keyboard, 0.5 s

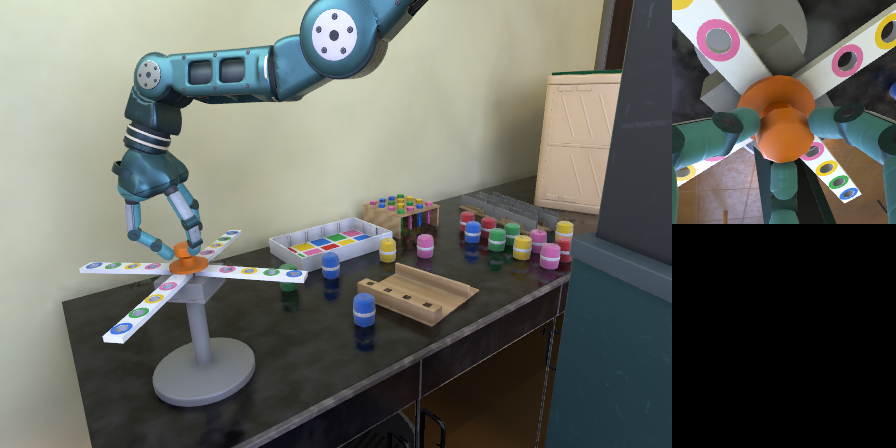R -246 237 629, 24 97 7, 92 -25 29, 35, tips 0 -27 152, 23 13 152, -21 12 152. Base. Camera 475, -1 32 95, 100 4 0

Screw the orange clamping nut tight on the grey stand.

> z7 thumb 0 -3 0 index 4 3 1 middle -4 2 0
